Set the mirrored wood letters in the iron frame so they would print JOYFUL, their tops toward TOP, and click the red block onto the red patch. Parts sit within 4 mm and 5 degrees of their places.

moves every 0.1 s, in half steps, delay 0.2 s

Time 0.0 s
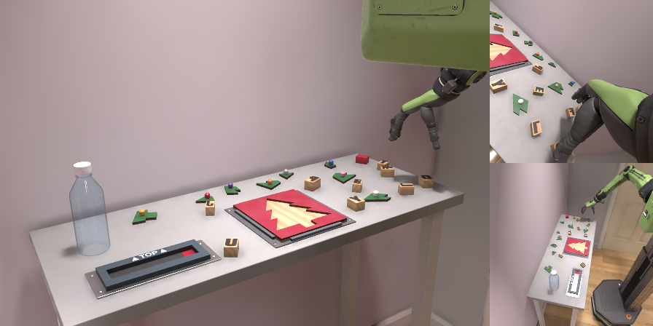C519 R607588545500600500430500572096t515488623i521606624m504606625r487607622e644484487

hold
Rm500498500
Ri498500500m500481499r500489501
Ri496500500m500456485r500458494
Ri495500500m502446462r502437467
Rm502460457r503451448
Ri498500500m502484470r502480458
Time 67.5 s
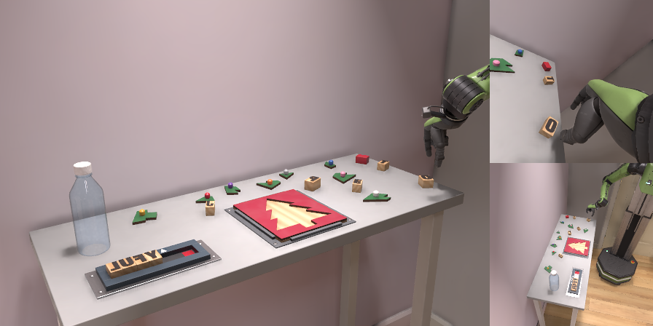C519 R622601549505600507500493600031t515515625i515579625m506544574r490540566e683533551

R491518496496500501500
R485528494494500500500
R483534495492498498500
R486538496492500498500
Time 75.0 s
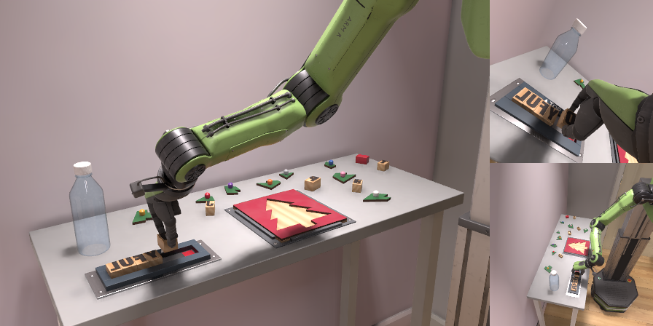C519 R462606456506600507449497586017t515524624i515569625m507545563r490543556e531544474

R500508500
R500504500
R500502500500500500500
hold
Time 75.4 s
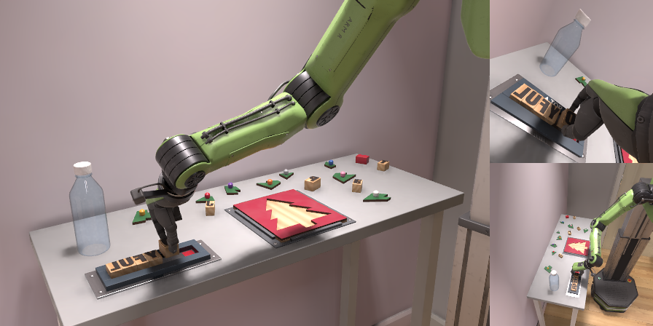C519 R462609457507600507450498586017t515524624i515569625m507545563r490543556e532545473

hold
hold
R498498499
R496500499500502500500
R496504499
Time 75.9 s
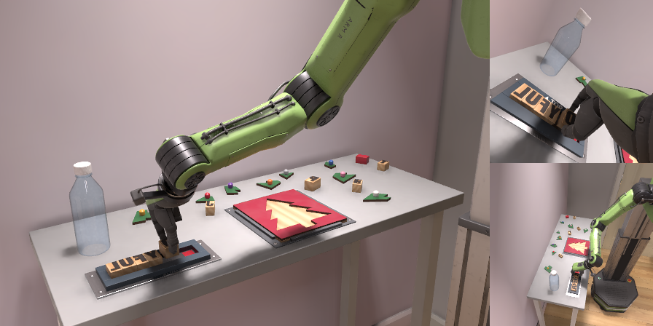C519 R462609457507600506450498586017t515524624i515569625m507545563r490543556e532545473

R499508498
R501508498498500499500
R500506500
R501504498
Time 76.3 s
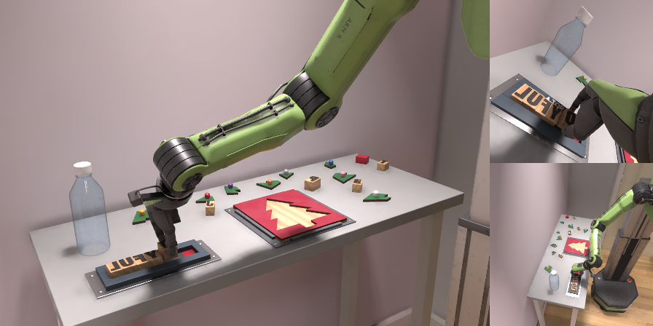C519 R461610457507600506450499587017t515524624i515569625m507545563r490543556e531545472

R503502497
R503502497
R501502496498500499500
R499504496
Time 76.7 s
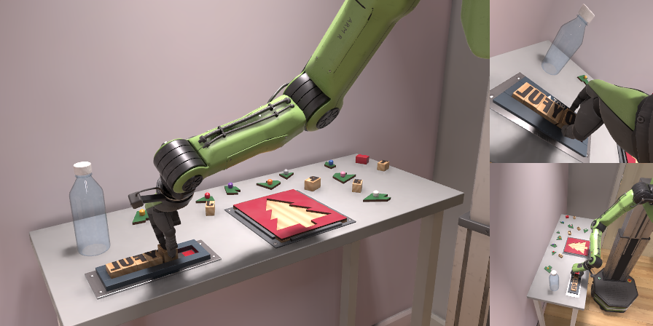C519 R461611457507600505450499587017t515524624i515569625m507545563r490543556e532546472

R497508497
R497508497
R495508497
hold
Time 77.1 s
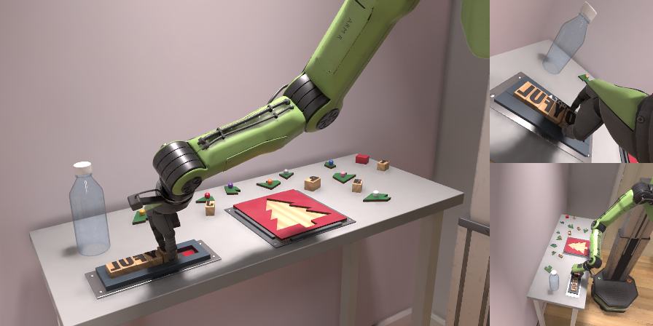C519 R461612456507600504450500587017t515525624i515569625m507545563r490543556e532546471

R498502499500500500500
R498500499
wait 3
Rt501506499i500494499
Rt501500500i500499500
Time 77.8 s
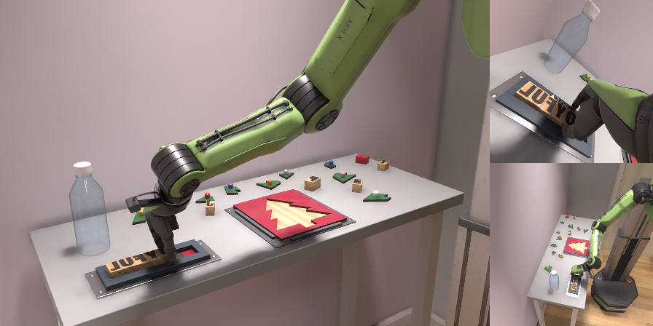C519 R460613456508600504450501587019t514523624i515570625m507545563r490543556e531546470

Rt500498500i500501500
Rt500497500i500503500
Rt500497500i500504500
Rt500493500i500507500m500499503r500499502
Rm500499506r500499505
Rm500500507r500498507
Rt501499500m500500506r500498506
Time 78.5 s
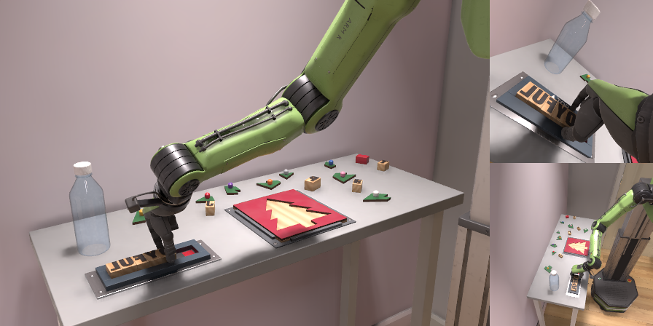C519 R460613456508600504450501587027t514518624i515576625m507544564r490542557e531546470

Rm500500505r500499505
Rm500500504
R500498500
R501492498
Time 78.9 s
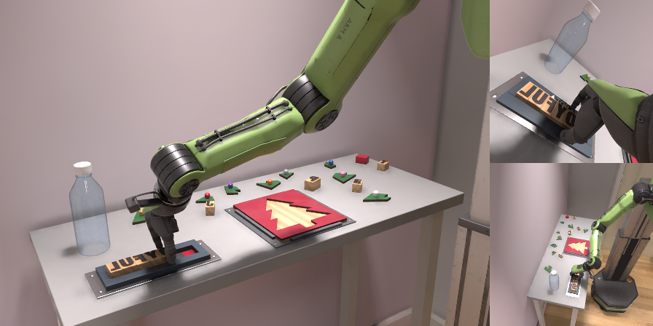C519 R460613456508600504450500587030t515515624i515578625m507544572r490540564e531546470

R501484498502500501500
R500476500503500503500
R495466503503502505500
R481462508503508511500
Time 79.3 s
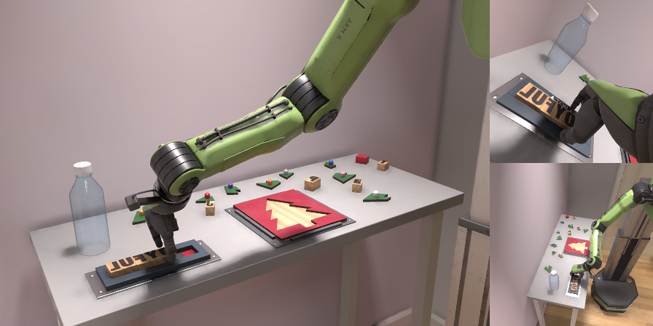C519 R460612456507600504450500587030t515516624i515578625m507544574r490540566e531546471

R465464514499514518500
R461472517496516522500
R467480516497514518500
R480488511499510512500
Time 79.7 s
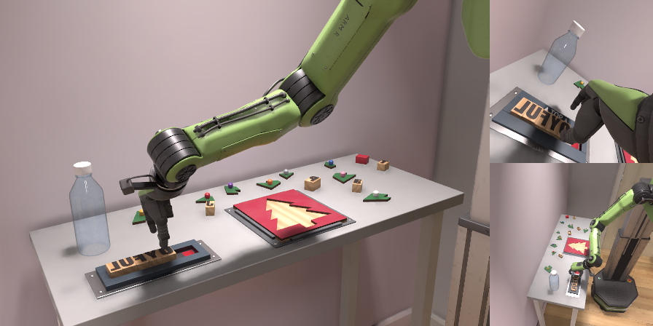C519 R456604458500600505455495589030t515516624i515578625m507544574r490540566e529544473

R493494504498504506500
hold
R500498500
hold
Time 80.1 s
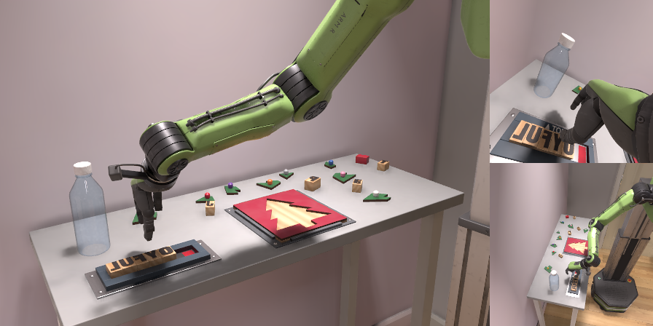C519 R451602460491599504463493592030t515516624i515578625m507544574r490540566e527542474

hold
B500500499
B500500491
B500500476
R501500502 B500500459
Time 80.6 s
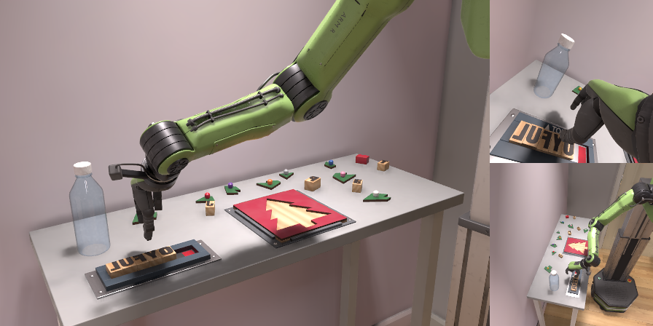C519 R451601460490599504463493592030t515516624i515578625m507544574r490540566e527542474

R501500502500500500500 B500500445
R503500503 B500500435
B500500430
R502500501 B500500430
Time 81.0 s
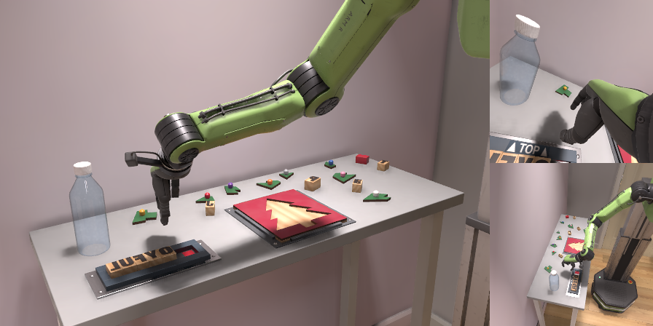C519 R458601479491599506475492596030t515516624i515578625m507544574r490540566e534542482

B501500435
B501500444
B500500458
R499500498 B500500474
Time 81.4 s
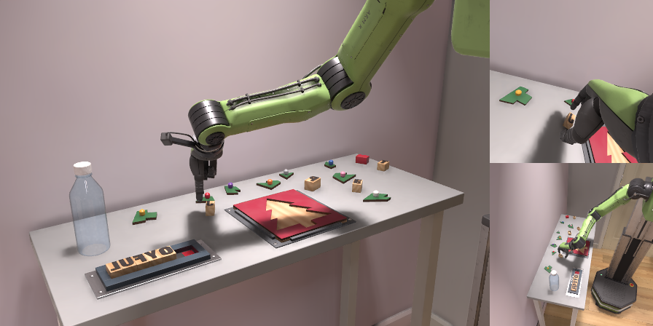C519 R475601506492599507494492600030t515516624i515578625m507544574r490540566e550542494

R499498498
R497498497
hold
hold
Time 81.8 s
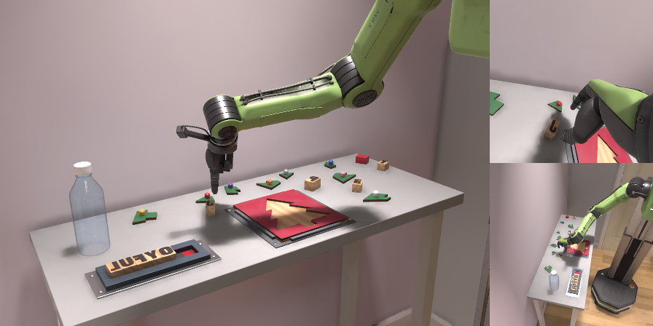C519 R482601514493599507501493600030t515516624i515578625m507544574r490540566e557542498

hold
hold
R496508499498500499500
R490518497496498499500
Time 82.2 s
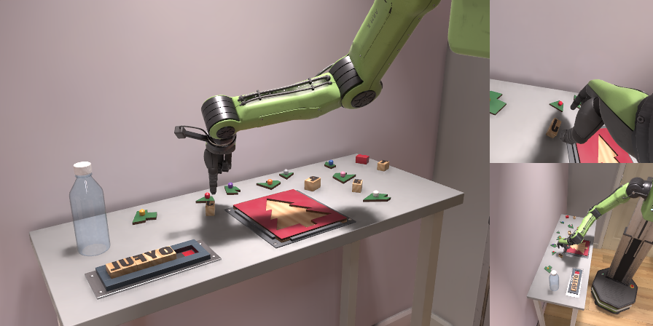C519 R481602514493599507500493600030t515516624i515578625m507544574r490540566e557542498

R486530496494498500500
R486534498494498500500
R490536499494498500500
R494534500494498500500
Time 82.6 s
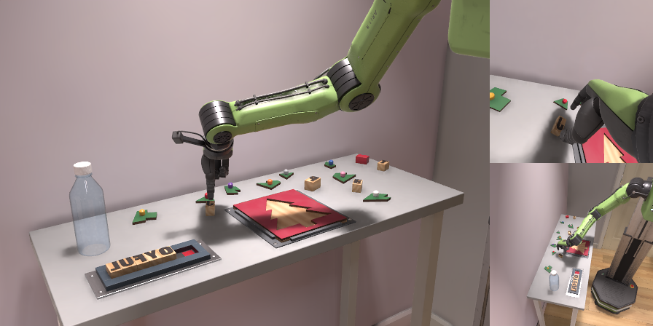C519 R479607513493600504499496600030t515516624i515578625m507544574r490540566e555544495

R496528499
R498522499496500499500
R498514499
R500508500
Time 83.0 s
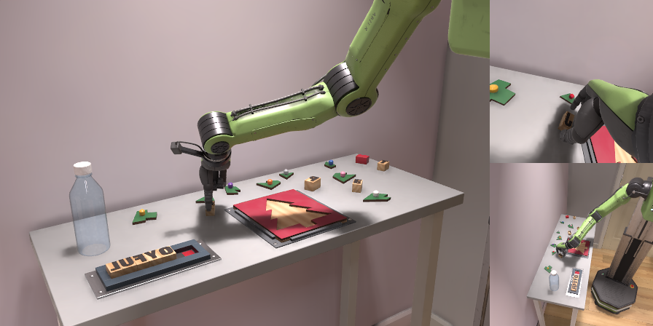C519 R478613513493600500498500600030t515516624i515578625m507544574r490540566e554545493

R500502500499500502500
hold
hold
hold
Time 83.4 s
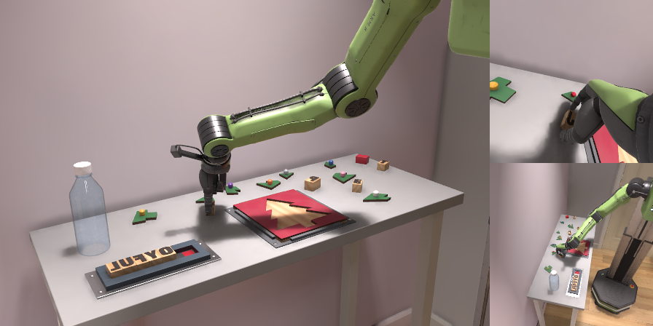C519 R477614513493600499499500600030t515516624i515578625m507544574r490540566e553545492

Rt500505500i500495500
hold
Rt500505500i500495500
Rt500504500i500495500
Rt500504500i500495500
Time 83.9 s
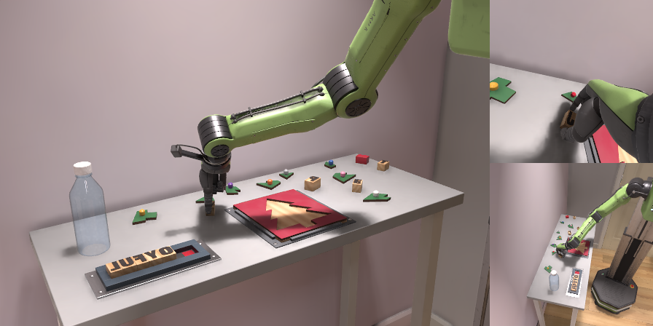C519 R477614513493600499499500600024t515520624i515574625m507544574r490540566e553545492

Rt500504500i500494500
Rt500501500i500497500
Rt500504499i501495499
Rt500508498i501492498m500500497r500501498
Rt501512497i502489497r500500497
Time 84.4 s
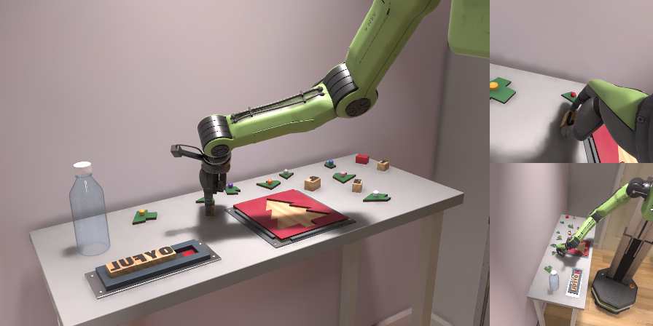C519 R477614513493600499499500600019t515522625i515569626m507544574r490540566e553545492

R501494498m500500497r500500497
R501484498502500499500t501512498i501488497m500500497r500500497
R500468500504500499500m500500497r500500497
R500452500506500500500m500500497r500500497
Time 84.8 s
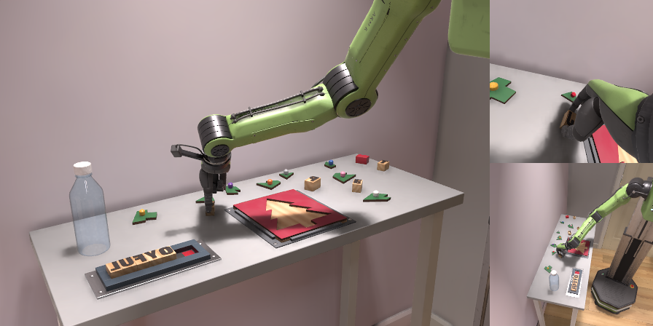C519 R477614513493600500499500600017t515524624i516568625m507544571r490540563e553545492

R490446499508496502500
R478450498505492503500m500500497r500501497
R476470498501490502500
R487502495499494498500m500500497
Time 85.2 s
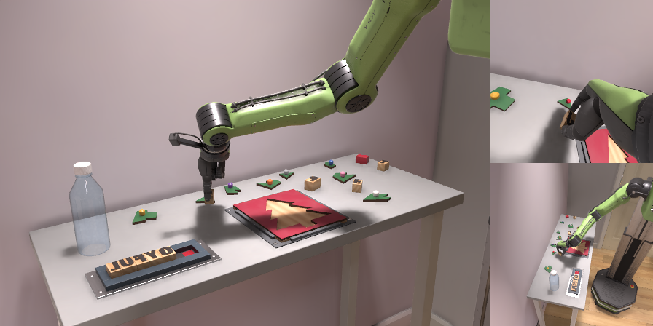C519 R476604513492600504497496600017t515524624i515568625m507544567r490540559e553542496

R497516495r500501499
R501512496499500498500
Rm500501499r499501499
hold
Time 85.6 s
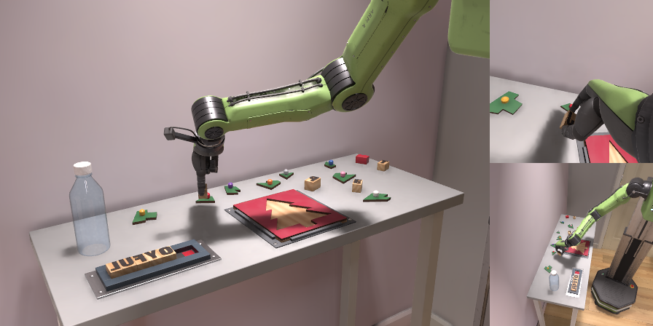C519 R474603513493600503493496600017t515523624i515568625m507544564r490542557e552543495

hold
B498500504
B494500514
B487500530
